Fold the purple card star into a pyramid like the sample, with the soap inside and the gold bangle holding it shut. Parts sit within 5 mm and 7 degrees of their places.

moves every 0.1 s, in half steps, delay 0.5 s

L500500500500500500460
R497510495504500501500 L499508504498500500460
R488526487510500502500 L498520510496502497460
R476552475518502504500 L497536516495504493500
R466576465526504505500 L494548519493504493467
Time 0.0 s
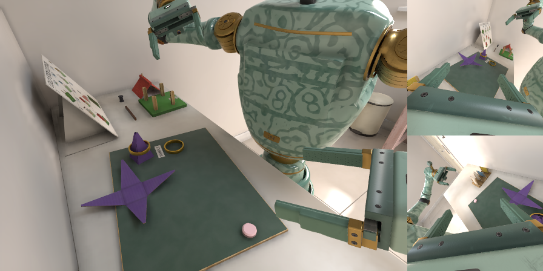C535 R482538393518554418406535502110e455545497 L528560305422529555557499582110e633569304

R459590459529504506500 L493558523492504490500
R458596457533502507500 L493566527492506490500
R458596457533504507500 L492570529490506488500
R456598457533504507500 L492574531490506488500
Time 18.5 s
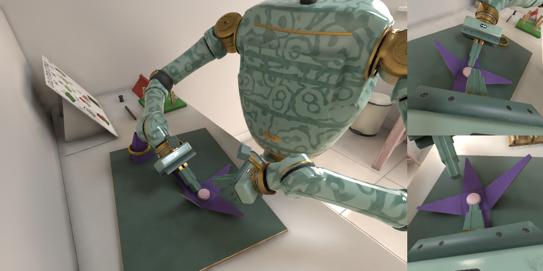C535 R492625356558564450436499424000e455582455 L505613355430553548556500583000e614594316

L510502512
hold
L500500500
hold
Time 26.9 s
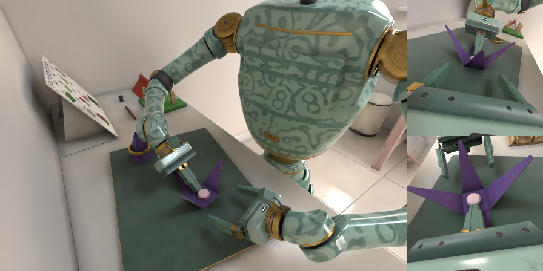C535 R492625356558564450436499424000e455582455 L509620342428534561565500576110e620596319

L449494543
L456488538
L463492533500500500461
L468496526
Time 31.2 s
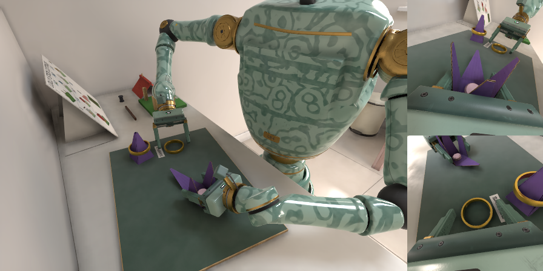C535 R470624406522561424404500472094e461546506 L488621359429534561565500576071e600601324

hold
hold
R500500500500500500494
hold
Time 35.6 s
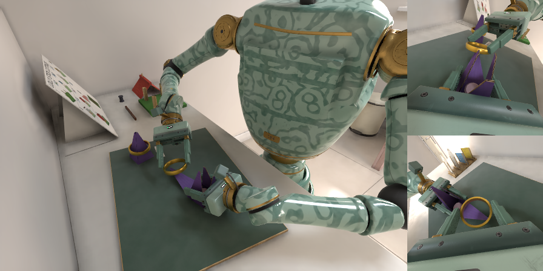C535 R475614369511545412402521498071e463582489 L489621359429535561565500576056e600601324

R532470474494488499500
R526448481487476495500
R524436482483472495500
R529432477479472494500
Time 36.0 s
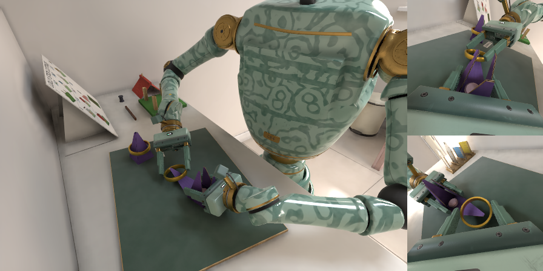C535 R475620368513546412402521497071e464584488 L489621359429535561565500576056e600601324

R534430472479472494500
R537434469482474496500
R546454464489472504500
R553480461497474514500
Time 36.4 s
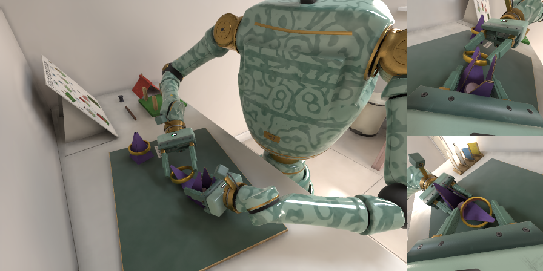C535 R481614364521542412403523488071e461583483 L489621359429534561565500576056e600601324

R551500461506482520500
R545508466514494521500
R529510479520500522500
R512508492522500525500
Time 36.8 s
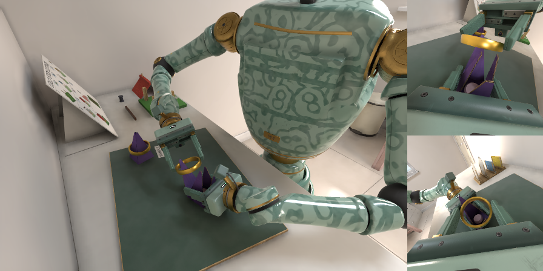C535 R488601358540529413409523466071e455577477 L489621359429534561565500576056e600601324

R498508500521500527500
R493508507521500527500
R490506510516502520500
R487504512512502513500
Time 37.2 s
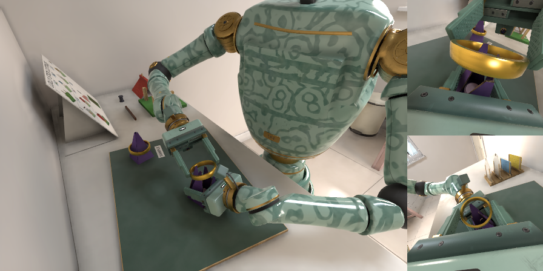C535 R498599350547537420412514455071e452577464 L489621359429535561565500576056e600601324

R490504508507500507500
hold
hold
R502498500
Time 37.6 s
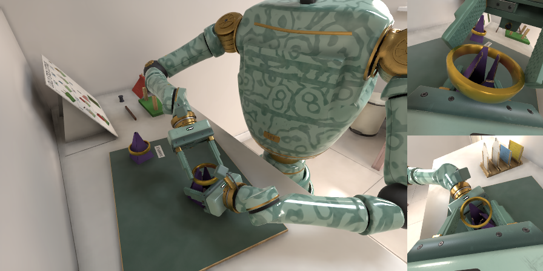C535 R498601350538556427410504456071e450573457 L489621359429535561565500576056e600601324

L502498500500500500534
L505498497
L507500493
R500502500 L517500485
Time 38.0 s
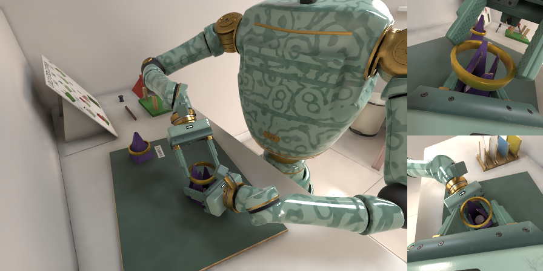C535 R496602351534563430410500457071e449571456 L489621359429535561565500576056e600601324

R500504502 L529500475
R502512502 L551500459
R502520500e500504502 L566498444e564490486
R502530500 L576494436498500500500
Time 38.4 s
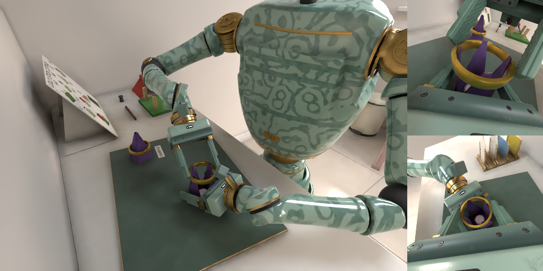C535 R497602351534563430410500457071e449571456 L489620358429535561565500576090e601601324

R500534500 L576488436497500495500
R500536500 L571474441492500488500
R502534500 L565460448487502483500
R502528502 L549460459485502485500
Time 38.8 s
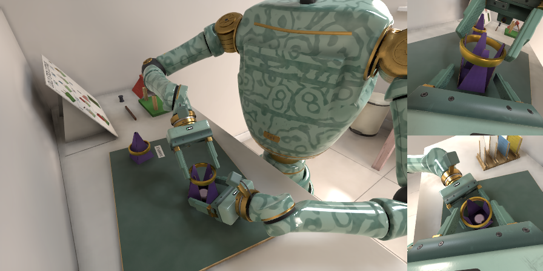C535 R496604351534563430410500457071e449572456 L497621352428535561565500576090e607600321

R500522502 L532470472488500487500
R500516502 L515484487
R500510502 L505494497498500498500
R500508500
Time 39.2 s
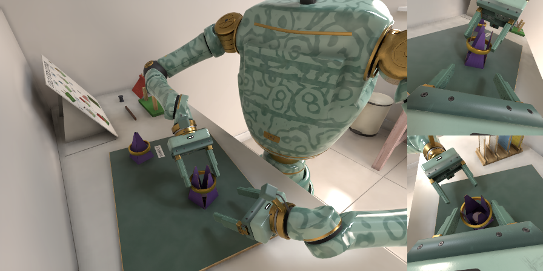C535 R497611351534562430410500457071e450574456 L512617339430541559564500577090e621594316

R500506500
hold
hold
R500502500500500500523
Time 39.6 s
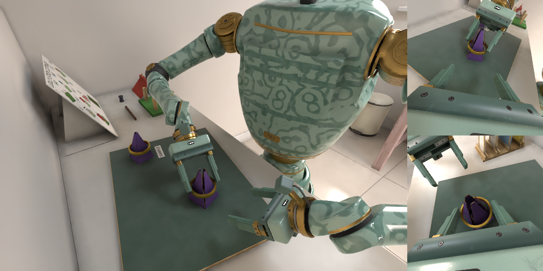C535 R497616351534562429410500457071e451576457 L518612334434550556565500576090e627585311

R500498502
R496490509
R490478520
R485462536
R478450547
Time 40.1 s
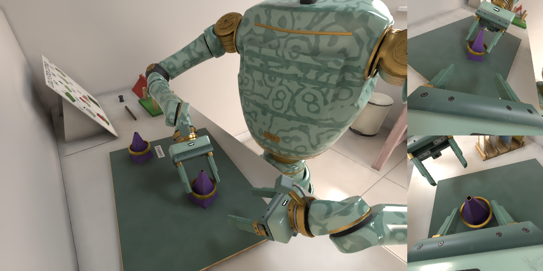C535 R497616351534562429410500457071e452577457 L518612334434550556565500576090e627585311

R475444554
R475444554
R481452545
R486464532
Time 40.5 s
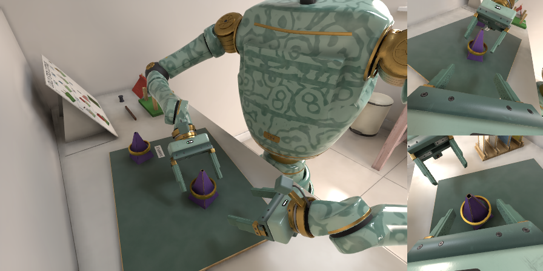C535 R496614353534562429410500457094e451575459 L518612334434550556565500576090e627585311

R493480517
hold
R500498502
hold
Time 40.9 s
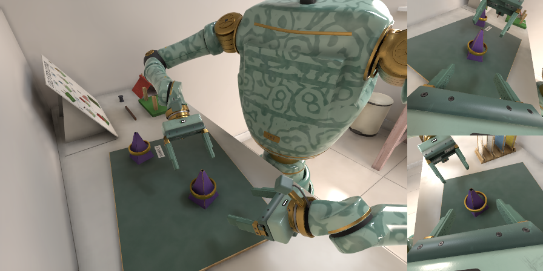C535 R490604364533562429410500457094e449567471 L518612334434550556565500576090e627585311

hold
hold
hold
hold
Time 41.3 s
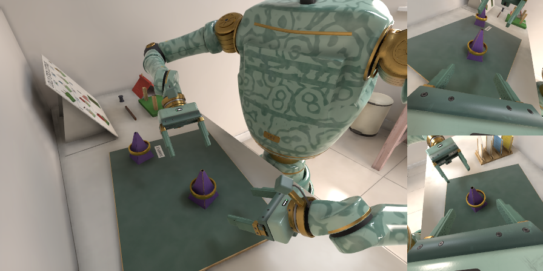C535 R488599368534562430410500457094e449563476 L518612334434550556565500576090e627585311

hold
hold
hold
hold
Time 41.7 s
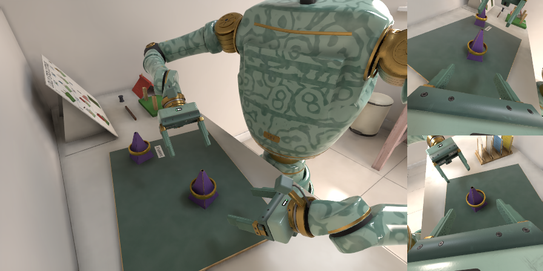C535 R488599368534562430410500457094e449563476 L518612334434550556565500576090e627585311

hold
hold
hold
hold
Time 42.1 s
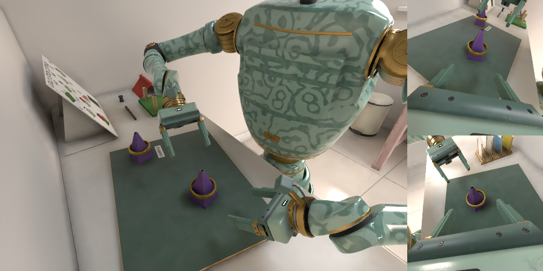C535 R488599368534562430410500457094e449563476 L518612334434550556565500576090e627585311

done
